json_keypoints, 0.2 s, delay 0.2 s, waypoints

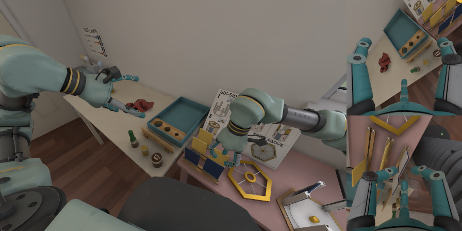R 385 -82 186, -6 2 -100, -91 40 7, 34, tips 0 -25 146, 22 13 146, -21 13 146. L 381 280 373, 66 -31 -68, -54 -83 -15, 142, tips 0 82 147, 71 -41 147, -71 -41 147. Base. Camera 105 28 606, 71 23 -66, 31 -95 0
{"right": {"points": [392.2, -84.4, 305.9, 409.2, -93.0, 184.4, 359.9, -71.2, 188.0], "thumb": [0.0, -25.1, 146.5], "index": [21.8, 12.9, 146.2], "middle": [-21.4, 12.5, 146.5]}, "left": {"points": [301.4, 317.1, 455.0, 337.4, 212.7, 361.3, 424.5, 347.3, 385.0], "thumb": [0.0, 82.0, 146.6], "index": [71.1, -41.0, 146.5], "middle": [-71.1, -41.0, 146.5]}, "base": [0.0, 0.0, 0.000]}

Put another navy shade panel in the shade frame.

{"right": {"points": [390.2, -71.4, 270.6, 394.7, -73.1, 150.0, 368.7, -64.1, 152.0], "thumb": [0.0, -11.5, 142.4], "index": [7.6, 4.5, 141.2], "middle": [-5.7, 3.6, 140.5]}, "left": {"points": [301.5, 316.3, 455.0, 337.5, 212.0, 361.3, 424.7, 346.5, 385.2]}, "base": [-0.1, 0.2, 0.001]}
